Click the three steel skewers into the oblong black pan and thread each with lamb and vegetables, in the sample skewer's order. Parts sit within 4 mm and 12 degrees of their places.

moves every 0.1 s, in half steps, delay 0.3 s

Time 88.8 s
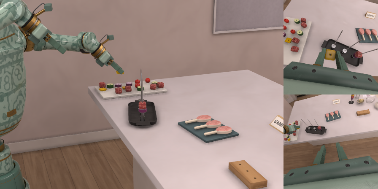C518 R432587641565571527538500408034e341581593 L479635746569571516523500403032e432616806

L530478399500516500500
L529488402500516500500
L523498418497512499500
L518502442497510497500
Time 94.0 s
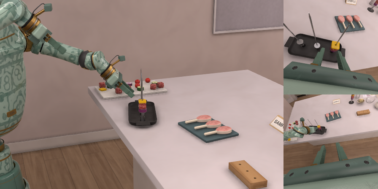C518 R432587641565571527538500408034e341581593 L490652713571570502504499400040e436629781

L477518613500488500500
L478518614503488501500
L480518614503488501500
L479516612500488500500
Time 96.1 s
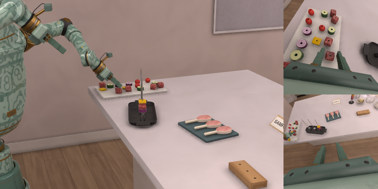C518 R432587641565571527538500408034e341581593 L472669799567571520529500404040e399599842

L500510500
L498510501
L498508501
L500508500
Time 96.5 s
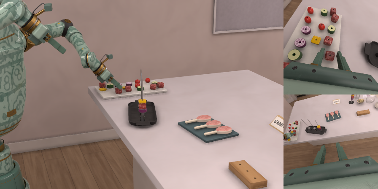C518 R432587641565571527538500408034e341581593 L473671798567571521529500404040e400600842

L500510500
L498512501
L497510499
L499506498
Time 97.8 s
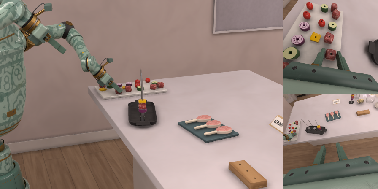C518 R432587641565571527538500408034e341581593 L473676798567571521530500405036e401603841

L498498501500500500497
hold
hold
L499488498
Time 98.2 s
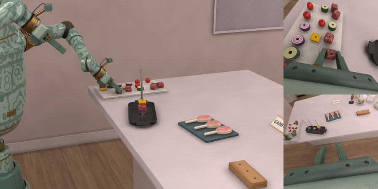C518 R432587641565571527538500408034e341581593 L472675799568571521530500405031e401603841

L499466498
L502440490
L503418477500502500500
L508414457500504500500
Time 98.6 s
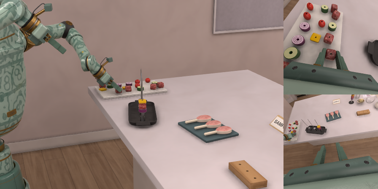C518 R432587641565571527538500408034e341581593 L472674798567571521530500405031e401602841

L513428431500506500500
L519442413500508500500
L520446406500510500500e563560450
L518450407500508500500
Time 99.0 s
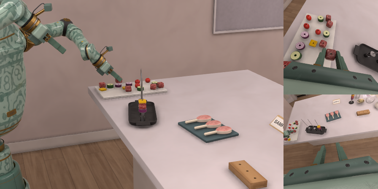C518 R432587641566571527538500408034e341581593 L474657792568571520528500404031e400599842

L517448405500508500500
L519450404500508500500
L519450404500510500500
L517450405500510500500
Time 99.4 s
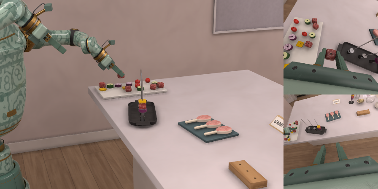C518 R432587641565571527538500408034e341581593 L478646772569571515522500403031e412611833

L517448405499508498500
L519448404501508497500
L517452405502508499500
L517456403500510500500
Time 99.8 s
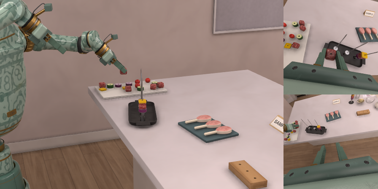C518 R432587641565571527538500408034e341581593 L482636752569571511516500401031e427618815

L518464401497510499500
L520472400499510498500
L521484397499510498500
L518492407499508498500
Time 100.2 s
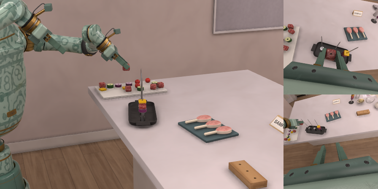C518 R432587641565571527538500408034e341581593 L487626731570571507509501400031e437616795

L514500426500506500500
L507502456
L504502483497504499500
hold
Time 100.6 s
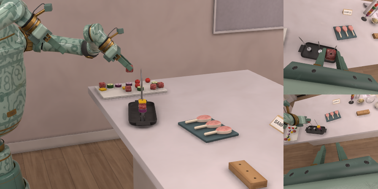C518 R432587641565571527538500408034e341581593 L491623711570571503504501400031e440614775

L499500503
hold
L512500501
L534502503
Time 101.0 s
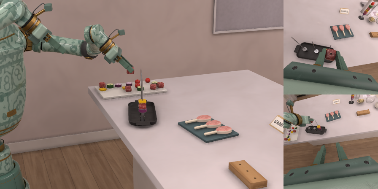C518 R432587641565571527538500408034e341581593 L492624707571571501502500400031e440614771

L549504503
L551504502
L542506501
L527508501
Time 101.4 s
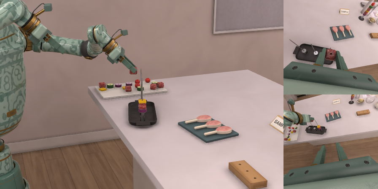C518 R432587641565571527538500408034e341581593 L496624707570571501502500400031e440614770

L512514501
L503520501
L500532500
L500548500
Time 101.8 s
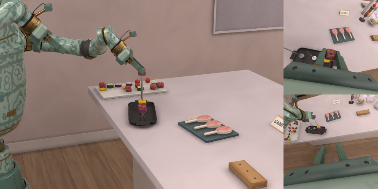C518 R432587641565571527538500408034e341581593 L504626707571571501502500400031e440613769

L498568501
L499586503
L501588502
L500576500
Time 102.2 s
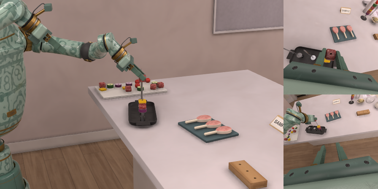C518 R432587641565571527538500408034e341581593 L504634707571571501502500400031e440617770

L499550503500498500500
L499524503
hold
hold
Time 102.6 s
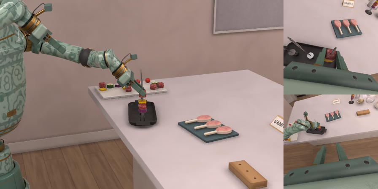C518 R432587641565571527538500408034e341581593 L504651707571571501501500400031e438624772

hold
L500498500500500500512
hold
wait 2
L487492499
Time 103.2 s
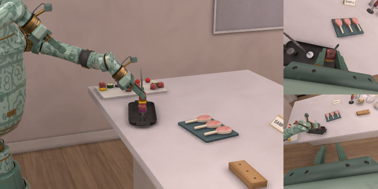C518 R432587641565571527538500408034e341581593 L504653707571571501502500400042e437626772

L465482500
L442476512
L425474533
L429486562
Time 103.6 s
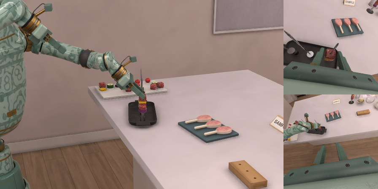C518 R432587641565571527538500408034e341581593 L502652707571571501502500400043e437626772

L448500590
L464514607
L471518613
L472520615
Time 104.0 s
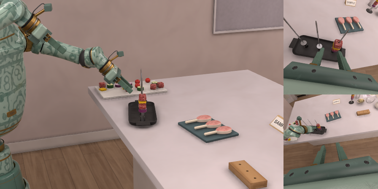C518 R432587641565571527538500408034e341581593 L488648716571571501502499400043e436628781

L471520613
L471518613
L472518615502500499500
L471518613
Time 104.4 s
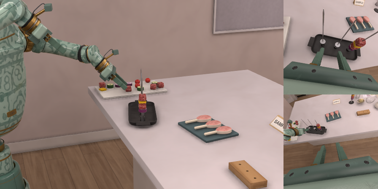C518 R432587641565571527538500408034e341581593 L482652739571571501502499400043e430627805

L470518611
L471516613
L472516610
L472516610
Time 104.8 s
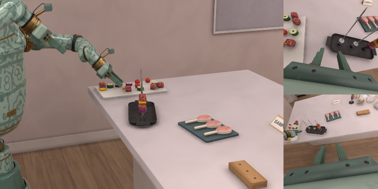C518 R432587641565571527538500408034e341581593 L476656763571570501502500400043e416618828

L470518611
L470516611
L472516610e429426513
L472520610e438446508
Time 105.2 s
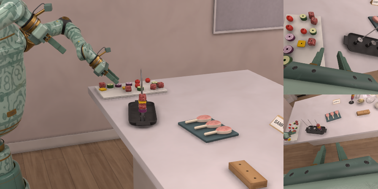C518 R432587641565571527538500408034e341581593 L470660786571571501502500400043e399597842

L473526608
L474528596500500500500
L480526574
L486520548
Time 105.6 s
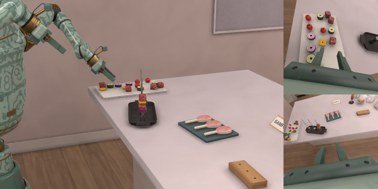C518 R432587641565571527538500408034e341581593 L464664810571571501502500400043e384580845

hold
L499502503
hold
hold
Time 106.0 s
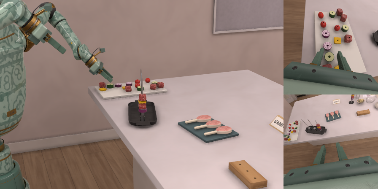C518 R432587641565571527538500408034e341581593 L460669823571571501502500400043e377578846

hold
hold
L499500498
hold
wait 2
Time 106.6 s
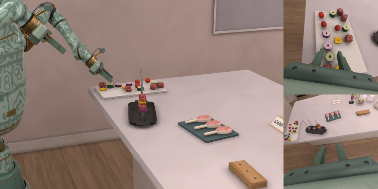C518 R432587641565571527538500408034e341581593 L460669823571571501502500400043e377578846

L500502500
L499506498
L498508496
L497508497
L497510499
L500510500
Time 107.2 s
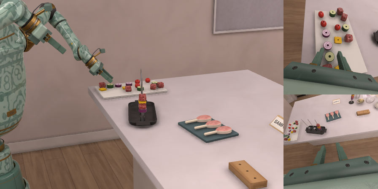C518 R432587641565571527538500408034e341581593 L460669823571571501502500400043e377579847

L500510500
L498510501
L498508501
L500508500
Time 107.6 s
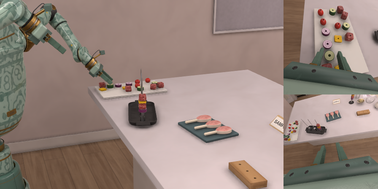C518 R432587641565571527538500408034e341581593 L460672823571571501502500400043e378580847

L500510500
L500510500
L500510500
L498510501
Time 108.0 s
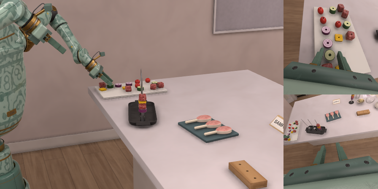C518 R432587641565571527538500408034e341581593 L460674823571571501502500400043e379582847

L498506501
hold
L500500500
hold
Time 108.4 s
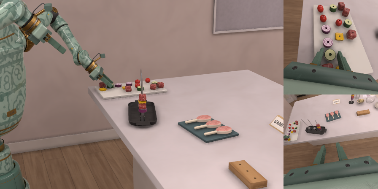C518 R432587641565571527538500408034e341581593 L460676823571571501502500400043e380584847

hold
L498498501500500500497
L498498501500500500496
hold
L500500500
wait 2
L499500498500500500497
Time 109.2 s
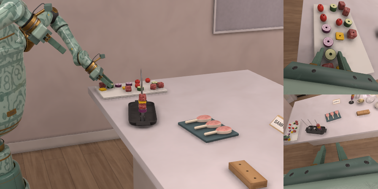C518 R432587641565571527538500408034e341581593 L460676823571571501502500400043e380584847

hold
L500498500500500500497
hold
hold
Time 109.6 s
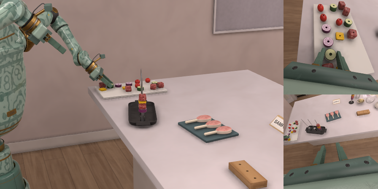C518 R432587641565571527538500408034e341581593 L460677823571571501502500400036e380584847

L498500501
L497488499
L499464498
L501438488
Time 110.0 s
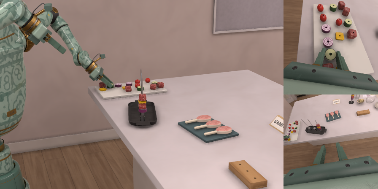C518 R432587641565571527538500408034e341581593 L460676823570571501502500400034e380584847

L506416473e483446486
L511416451
L520434426
L525450408
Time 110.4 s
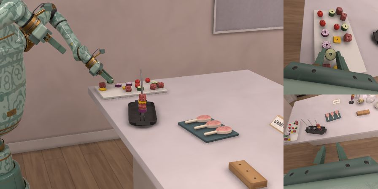C518 R432587641565571527538500408034e341581593 L460667821570571501502500400034e378579846

L527458401
L527458401e553536496
L527458401e558556499
L526458399e566582497
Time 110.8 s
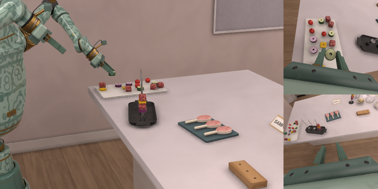C518 R432587641565571527538500408034e341581593 L465654805570571502502500400034e381571843

L526460399e574622494
L527458403
L526458406498498501500
L526460404
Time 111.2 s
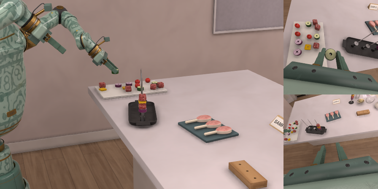C518 R432587641565571527538500408034e341581593 L470645784570571502502501400034e394583842

L528458400
L528456398
L526454399501502497500
L526456399
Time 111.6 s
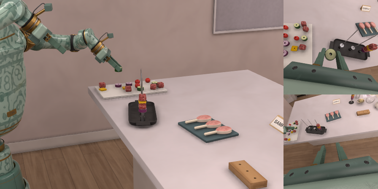C518 R432587641565571527538500408034e341581593 L476637764570572501502499400034e413619831

L526460399
L526466399
L525472397
L525482397e524494389
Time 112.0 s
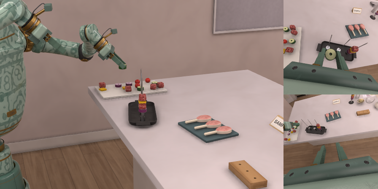C518 R432587641565571527538500408034e341581593 L482628742570571501502500400034e430625806

L527496397
L524506409
L519508428
L512506458
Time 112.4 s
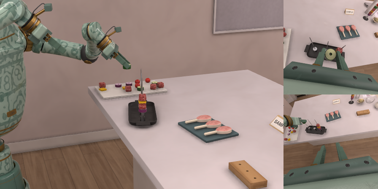C518 R432587641565571527538500408034e341581593 L488623720570571502502500400034e438622782

L505502482
L502502499500500500500
hold
hold
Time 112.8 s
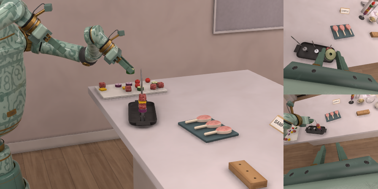C518 R432587641565571527538500408034e341581593 L492625707571571501502500400034e439621767

L523500503
L545502502
L552504504
L546504502
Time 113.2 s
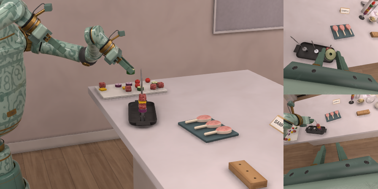C518 R432587641565571527538500408034e341581593 L492625707571571501502500400034e439621767

L531508502
L518512501
L507518501
L501524502
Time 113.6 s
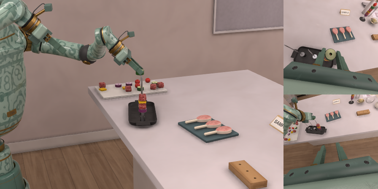C518 R432587641565571527538500408034e341581593 L503626707570571502502500400034e439619766

L498532501
L498542501
L501554502
L501564502
